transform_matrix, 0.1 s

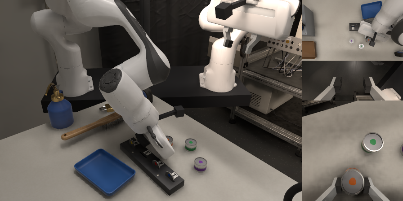R 599 21 16, -14 51 -85, 97 26 0, 34. L 637 183 336, 15 -21 -97, -82 -57 0, 39. Camera 1228 -63 542, -86 6 -51, 7 100 0
right matrix: -0.220 0.966 -0.135 0.599 0.819 0.258 0.512 0.021 0.529 0.002 -0.848 0.016; gripper: 0.034
left matrix: 0.553 -0.819 0.151 0.637 -0.792 -0.573 -0.212 0.183 0.260 -0.003 -0.966 0.336; gripper: 0.039

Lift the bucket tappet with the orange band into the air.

right matrix: -0.218 0.967 -0.133 0.599 0.820 0.256 0.512 0.020 0.529 0.002 -0.848 0.021; gripper: 0.024
